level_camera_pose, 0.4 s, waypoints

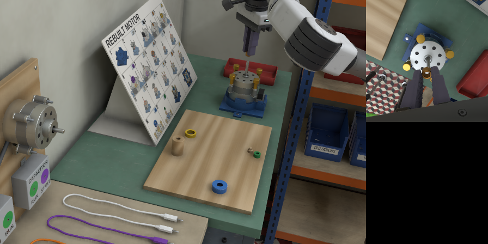R 232 555 1312, -1 100 0, -45 0 89, 15. Camera 737, 4 53 85, 100 -8 0
R558639578499600500455500589015

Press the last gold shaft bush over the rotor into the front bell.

R559640579500600500455500589009
